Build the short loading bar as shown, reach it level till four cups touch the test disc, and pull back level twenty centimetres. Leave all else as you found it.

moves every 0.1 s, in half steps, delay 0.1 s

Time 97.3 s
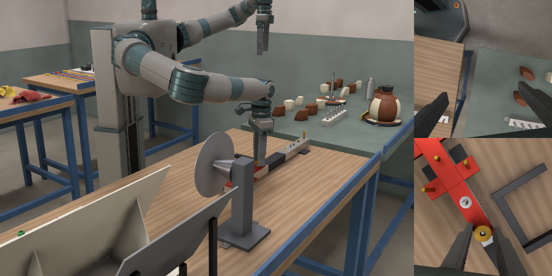C519 R545646599500600500478500598034e485561541 L564569747500600500531500595128e536532822

hold
R498500499500504500500
R498498499500516500500
R498498499500536500500
R497498500500570500500e502504501
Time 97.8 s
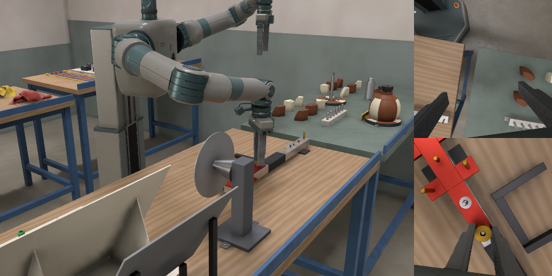C519 R545646599500600500481500598029e485561541 L564569747500600500531500595128e536532822

R497500500500600500500
R496500499500620500500
R496500499500628500500
R496500499500632500500e500512503
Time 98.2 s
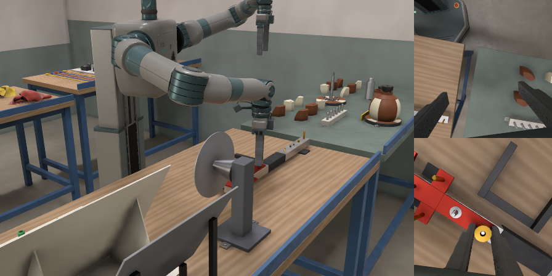C519 R545646599500600500531500595029e485563541 L564569747500600500532500595128e536532822

R496500499498634499500
R496500499498634499500
R497500498498634499500
R496500499500634500500e500514503
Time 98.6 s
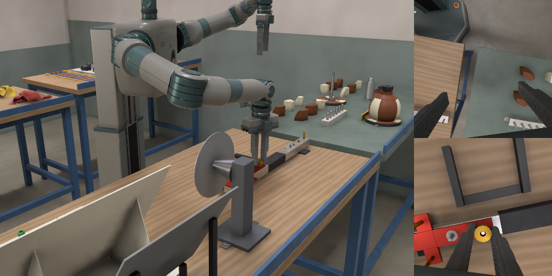C519 R545646599500600500590500544029e484565541 L564569747500600500531500595128e536531822

R496500499500634500500
R496500499500634500500
R496500499500634500500
R496500499500634500500e499516502
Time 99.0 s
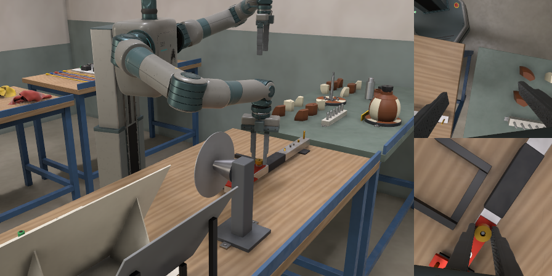C519 R546646599500600500594500467029e484567541 L564569747500600500531500595128e536532822

R496500499500634500500
R496500499498634499500
R496500499498634499500
R496500499498634499500e500512503
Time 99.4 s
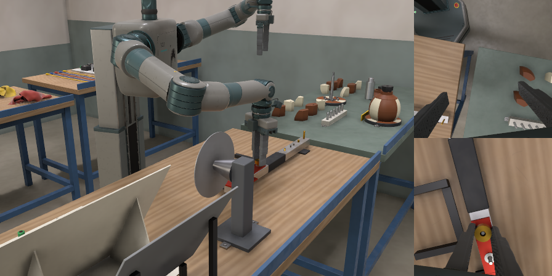C519 R546646599500600500542500409029e483570541 L564569747500600500531500595128e536532822

R496500499500634500500
R496500499500634500500
R496500499500634500500
R496500499500634500500
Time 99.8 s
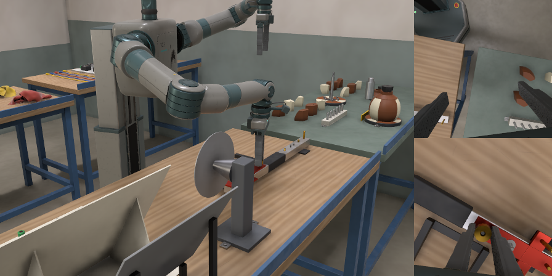C519 R546646599500600500464500407029e482572542 L564569747500600500531500595128e536532822

R496500499500634500500
R496500499500632500500e501516506
R496500499500632500500
R496500499500624500500
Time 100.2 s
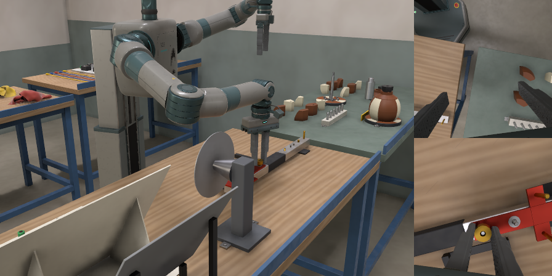C519 R546646599500600500408500461029e482576542 L564569747500600500531500595128e536532822

R496500499500610500500
R496500499500584500500
R496500499500558500500
R496500499500532500500
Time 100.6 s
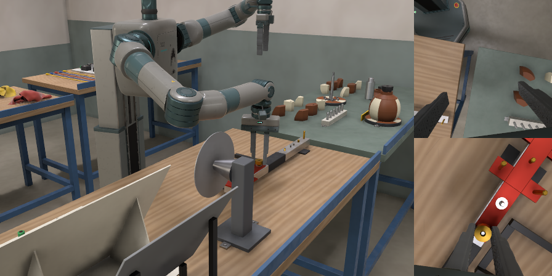C519 R546646599500600500404500527029e481578542 L564569747500600500531500595128e536532822

hold
hold
hold
R496500499500498500514
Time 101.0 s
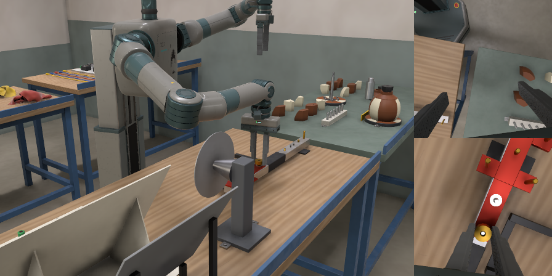C519 R546646599500600500408500540029e481579543 L564569747500600500531500595128e536532822

R496500499500498500508
R498498499
hold
R500498500500498500500
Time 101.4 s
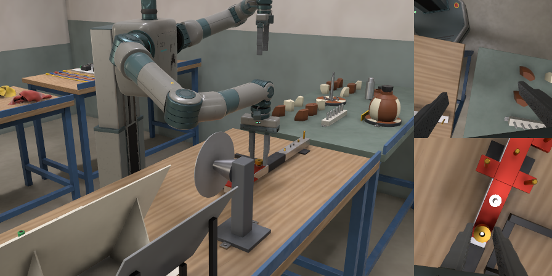C519 R545647598500600500408500540037e481579543 L564569747500600500532500595128e536532822

R497498500500484500500
R497498500500464500500
R497498500500432500500e506486499
R498498499500402500500
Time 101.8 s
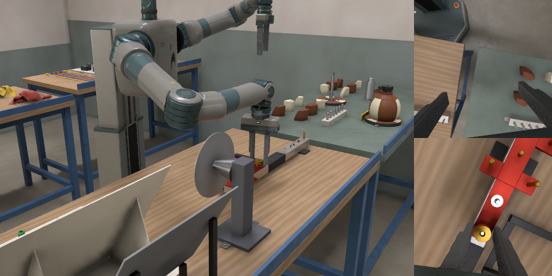C519 R545647599500600500405500532037e481579543 L564569747500600500531500595128e536532822

R498498499500382500500
R498498499500372500500
R498498499501370498500
R497498500500368500500e505478496
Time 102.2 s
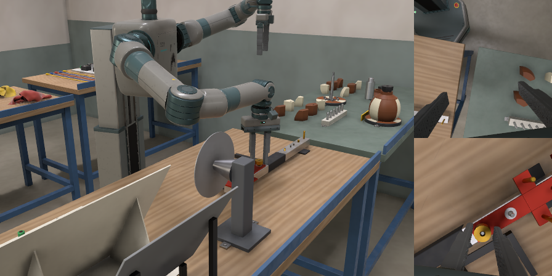C519 R545647599500600500405500469037e482576542 L564569747500600500531500595128e536532822

R497500500500368500500
R499498502500368500500
R497498500502368501500
R498498499502368501500
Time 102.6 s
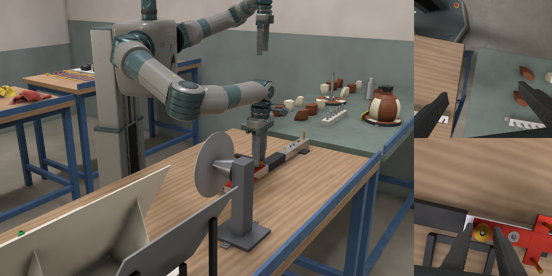C519 R545647599500600499455500411037e482573542 L564569747500600500531500595128e536532822

R498498499501370498500
R498498499501370498500e504480498
R496498499500368500500
R497498500500368500500
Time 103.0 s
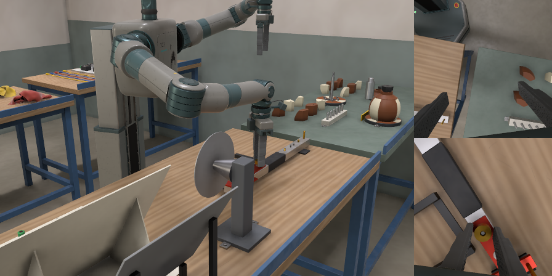C519 R545647598500600500531500405037e483570541 L564569747500600500531500595128e536532822

R497498500500368500500
R498498499500368500500
R498498499500368500500
R497498500500368500500
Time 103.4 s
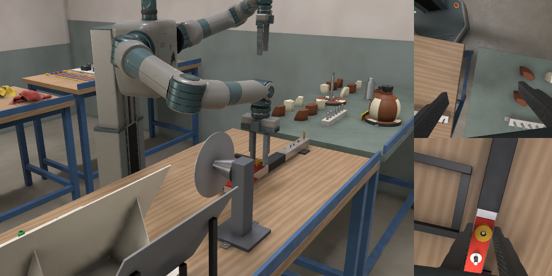C519 R545646599500600500589500455037e483567541 L564569747500600500531500595128e536532822

R497498500502368501500e509486504
R497498500502368501500
R498498499500368500500
R498498499500368500500
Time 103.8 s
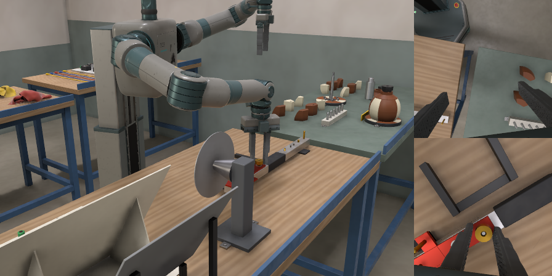C519 R545646599500600500595500532037e484565541 L564569747500600500532500595128e536532822

R498500499500368500500e508488503
R497500500500370500500
R498498499500370500500
R497498500500370500500
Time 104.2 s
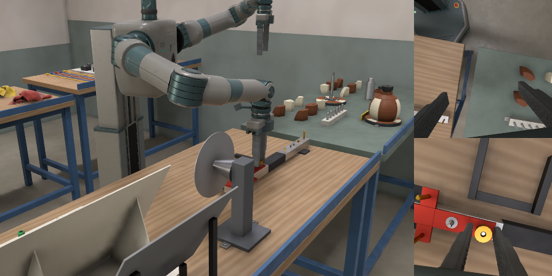C519 R545647599500600500544500590037e484563541 L564569747500600500531500595128e536532822

R497498500500378500500e506486502
R497498500500392500500
R498498499500418500500
R498498499500444500500
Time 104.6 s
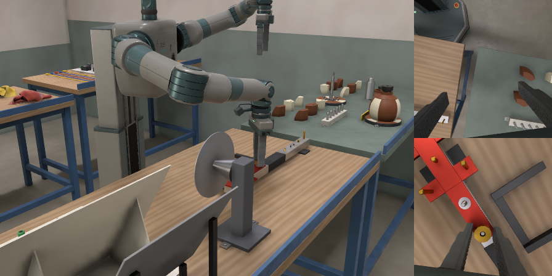C519 R545647599500600500473500596037e485561541 L564569747500600500531500595128e536532822

R498498499500470500500
hold
hold
hold
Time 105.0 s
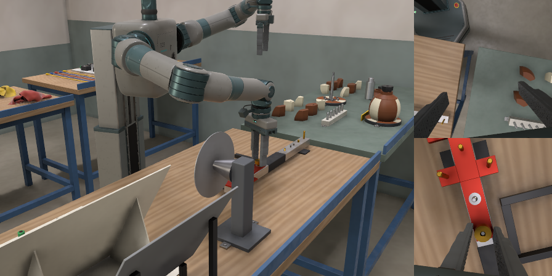C519 R545646599500600500450500586037e485560541 L564569747500600500531500595128e536532822

R497498500500500500463
hold
hold
hold
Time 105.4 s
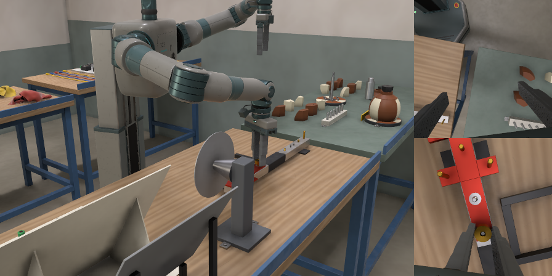C519 R545646599500600500450500586029e485560541 L564569747500600500531500595128e536532822

R497498500500504500500
R497498500500518500500
R497498500500538500500
R497498500500572500500
R497498500500602500500
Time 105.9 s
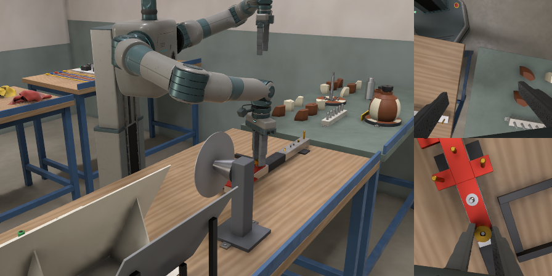C519 R545646599500600500462500592029e485560541 L564569747500600500531500595128e536532822

R497498500500622500500e500512503
R497498500500632500500
R497498500498636499500
R497498500498636499500e500508500
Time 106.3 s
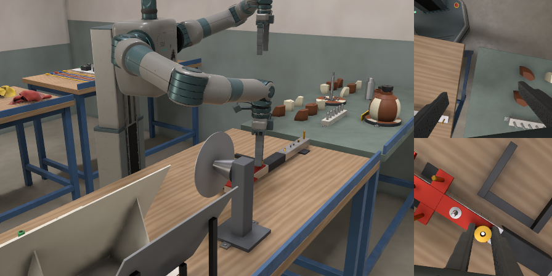C519 R545647599500600500532500595029e484562541 L564569747500600500531500595128e536531822

R498498499500636500500
R498498499500636500500
R498498499500636500500
R498498499500636500500
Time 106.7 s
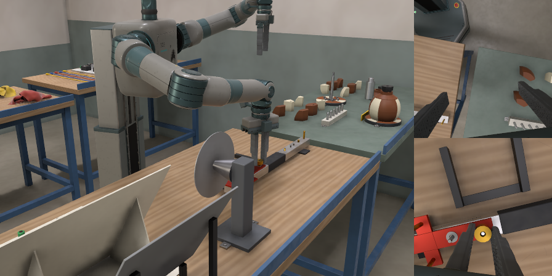C519 R545647599500600500591500542029e484564541 L564569747500600500531500595128e536532822

R498498499500636500500
R497498500500636500500e500514503
R496498499500636500500
R496498499500638500500
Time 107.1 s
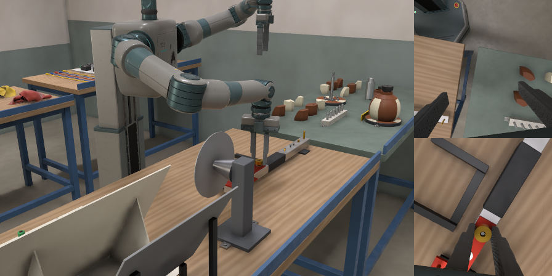C519 R546647599500600500593500463029e483567541 L564569747500600500531500595128e536532822

R496498499500638500500
R496498499500636500500e500512503
R496498499500636500500
R496500499500636500500
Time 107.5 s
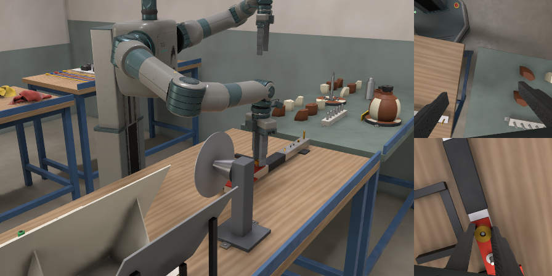C519 R546647599500600500536500407029e483570541 L564569747500600500531500595128e536532822

R496498499500636500500
R496498499500636500500
R497498500500636500500e501518506
R498500499500638500500
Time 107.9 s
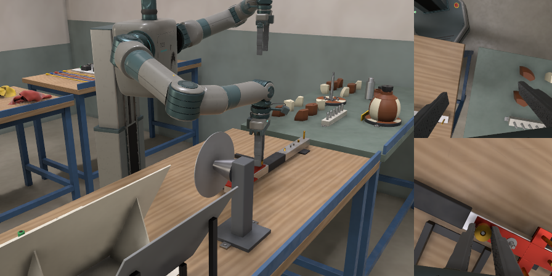C519 R545647599500600500458500409029e482573542 L564569747500600500531500595128e536532822

R498500499500638500500
R497500500500638500500e501518506
R497498500500628500500
R497498500500614500500
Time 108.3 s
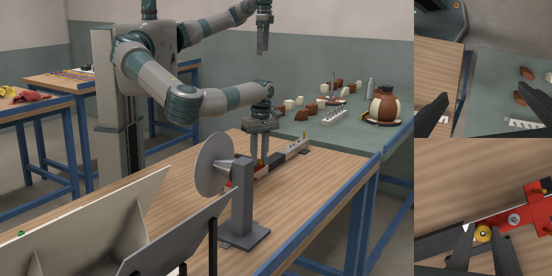C519 R545647599500600500405500468029e481576542 L564569747500600500531500595128e536532822

R498498499500588500500
R498498499500562500500
R497500500500534500500
R497500500
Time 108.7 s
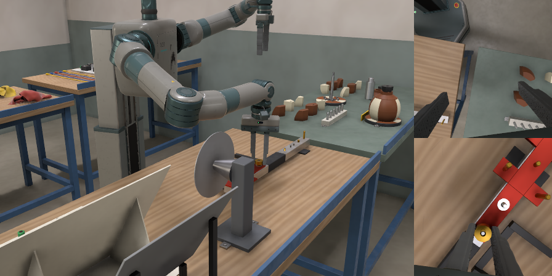C519 R545647599500600500401500517029e481578542 L564569747500600500531500595128e536532822

hold
hold
R497500500500502500521
hold
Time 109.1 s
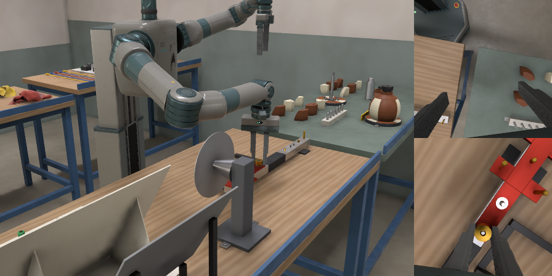C519 R545647599500600500402500520029e481578543 L564569747500600500531500595128e536532822

hold
R498498499
R498494499
R498482499
R498464499
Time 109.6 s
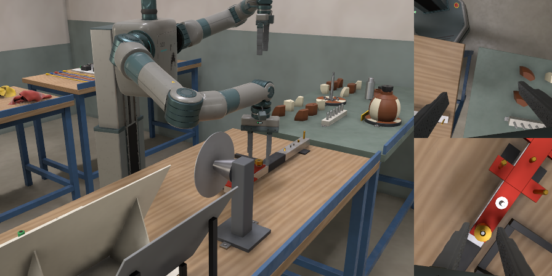C519 R545647599500600500402500521050e481578543 L564569747500600500531500595128e536532822

R497442498e508468496
R491426496500494500490e503458490
R466428475500476500500e476454475
R439442452500454500500
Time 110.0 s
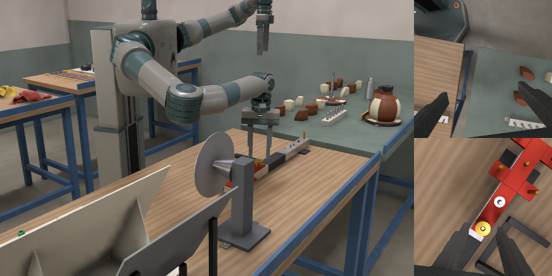C519 R545639598500600500402500521046e482574542 L564569747500600500531500595128e536532822

R412466427502434501500
R399486414502422501500
R392498411502418501500
R390502410500416500500
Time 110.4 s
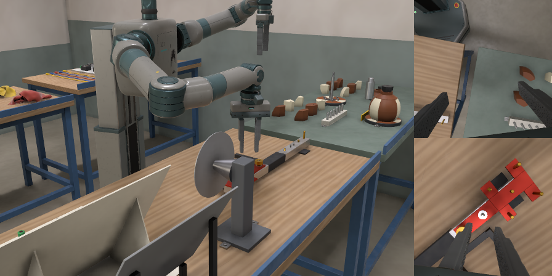C519 R533631588500600500401500487040e468568533 L564569747500600500532500595128e536532822

R392502411500416500500
R392502411499416502500
R392502411499416502500
R392502411499416502500
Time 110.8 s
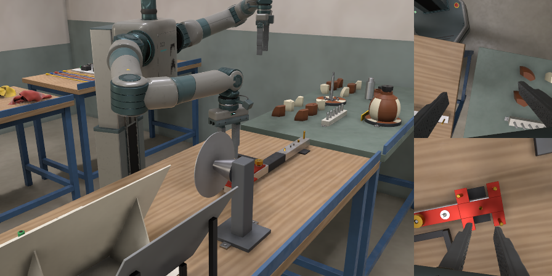C519 R514632573501600500419501441040e443564525 L564569747500600500531500595128e536532822

R392502411500416500500
R392502411500414500500
R392502411500414500500
R392502411499416502500
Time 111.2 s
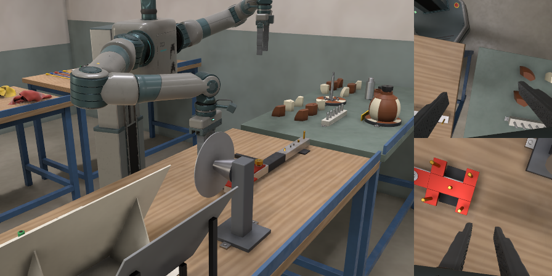C519 R496633557501600500458500409040e417558524 L564569747500600500531500595128e536532822

R392502411499416502500
R392502411500416500500
R392502411500414500500e388460536
R392502411500414500500e396468539
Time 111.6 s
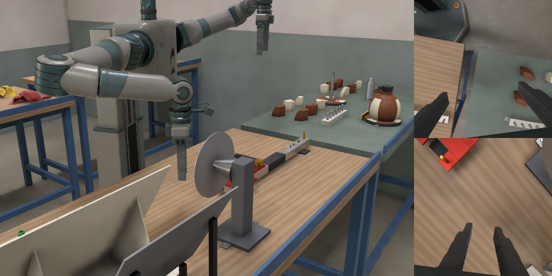C519 R478633542500600500507500400040e395550528 L564569747500600500531500595128e536532822

R392502411500414500500e406470542
R392502411500416500500
R391502413499416502500
R392500414499416502500
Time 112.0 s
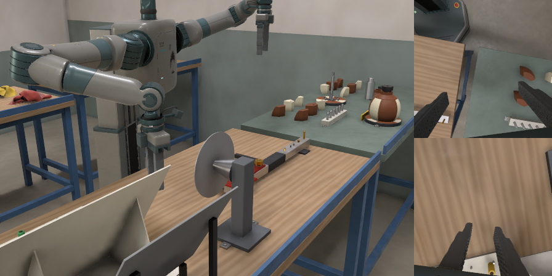C519 R459634526501600501555500416040e377544535 L564569747500600500531500595128e536532821

R392500411499414502500
R392502411500414500500e449484534
R392502411498414499500e457492530
R395506413498418499500e462498527
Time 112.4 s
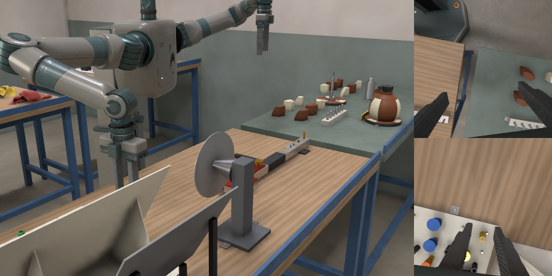C519 R441635511500600501588500453040e367539542 L564569747500600500531500595128e536532821

R408524429499430502500
R429542444499444502500
R458548466499464502500
R478540483
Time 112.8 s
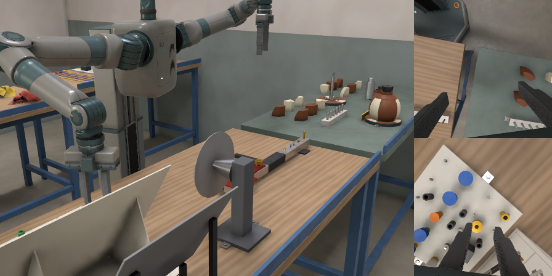C519 R425638497500600501600500495040e362539545 L564569747500600500531500595128e536532821

R491524496
hold
hold
hold
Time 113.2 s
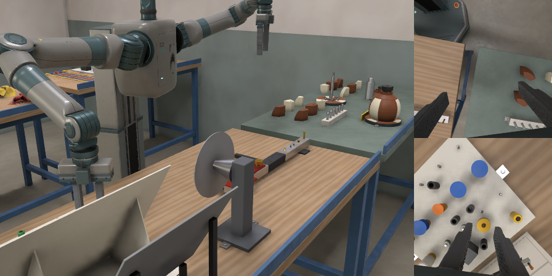C519 R422644495500600501600500503040e363540544 L564569747500600500532500595128e536532821

hold
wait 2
R500498503
R502496504
hold
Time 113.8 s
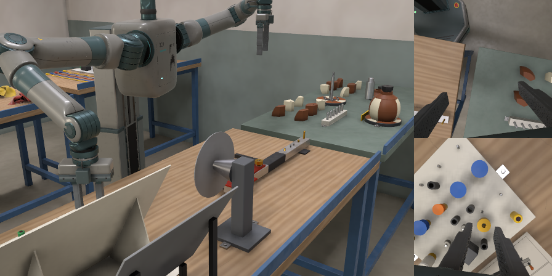C519 R422644495500600500600500502040e363540544 L564569747500600500531500595128e536532821

hold
hold
R499514502
R499532502
R500546500
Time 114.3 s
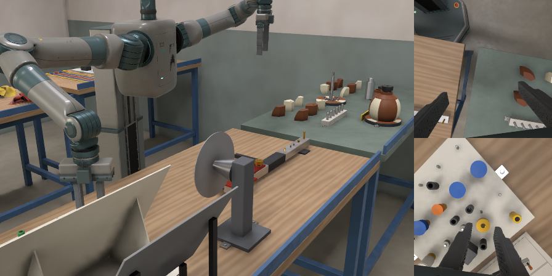C519 R422644495500600500600500502040e364540544 L564569747500600500531500595128e536532821

R498550499
R500544500
R499534502
hold
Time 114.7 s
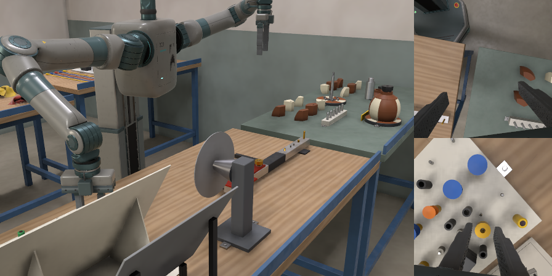C519 R423653495500600500600500503040e367541542 L564569747500600500531500595128e536532821

R498506503
hold
R499498502
hold
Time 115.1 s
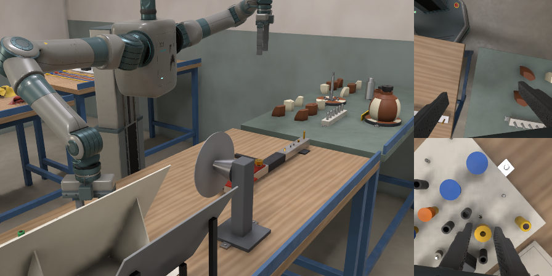C519 R422656495500600500600500503040e368542541 L564569747500600500531500595128e536532821

R500498500498500499460
hold
hold
hold
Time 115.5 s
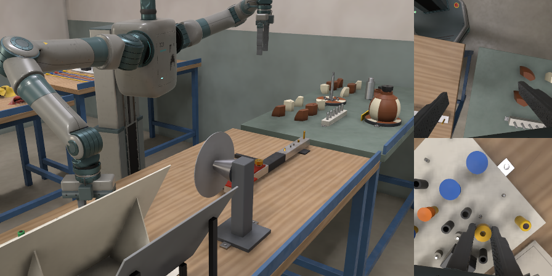C519 R422656495500600500600500503028e368542541 L564569747500600500531500595128e536532821

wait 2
R499480502e491504506
R499462502
R498436503
R501418506500498500500
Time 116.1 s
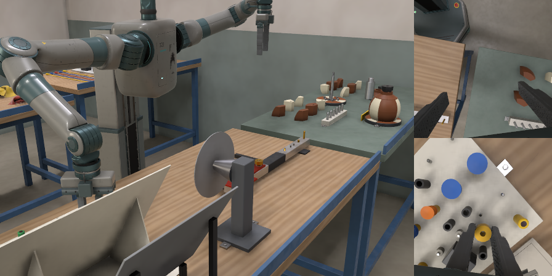C519 R423652495500600500600500503028e366542542 L564569747500600500531500595128e536532821

R514402515500492500500
R534400531502484501500
R566424555502470501500e500498500
R594456578502458501500
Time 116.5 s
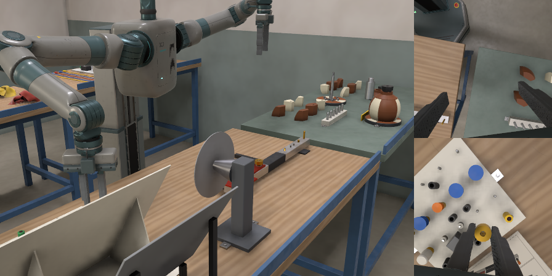C519 R426636498500600499600500508028e362538545 L564569747500600500531500595128e536532821

R613482593501450498500
R621492599501446498500
R620496600501446498500
R620496600500444500500
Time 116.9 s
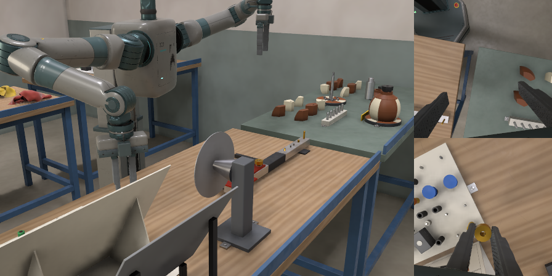C519 R445633513500600500593500537028e367540542 L564569747500600500531500595128e536532821

R620496600500446500500
R620494600501446498500
R621494599501446498500
R621496599503446500500
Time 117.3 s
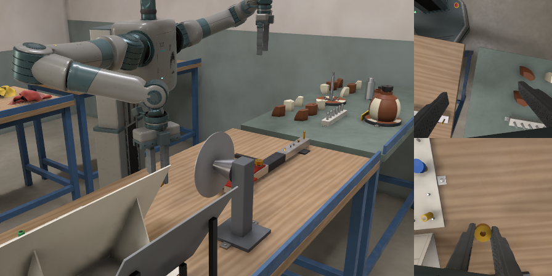C519 R466632530500600499576500565028e381544533 L564569747500600500531500595128e536532821

R621496599500446500500
R621496599500446500500
R620494600501444498500e648548473
R620494600501446498500e658542483
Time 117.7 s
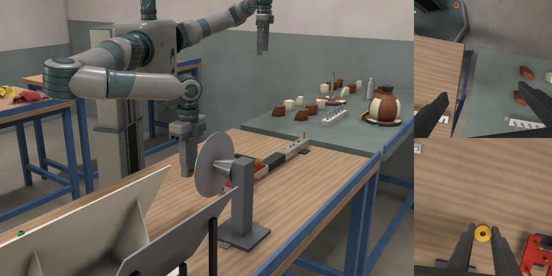C519 R488632546500600500551501586028e403553526 L564569747500600500531500595128e536532821

R620494600501446498500
R620496600500446500500
R621496599501446498500
R621496599501446498500
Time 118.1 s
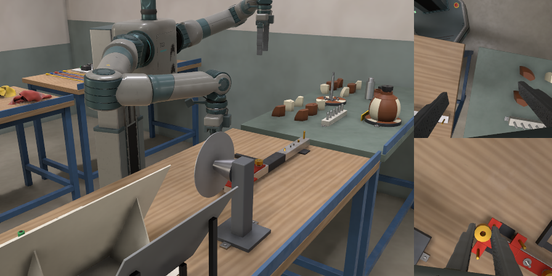C519 R509631563500600500521500598028e430560524 L564569747500600500531500595128e536532821

R619494597500446497500
R615496597500448497500
R601506586498454499500
R583520570500462500500
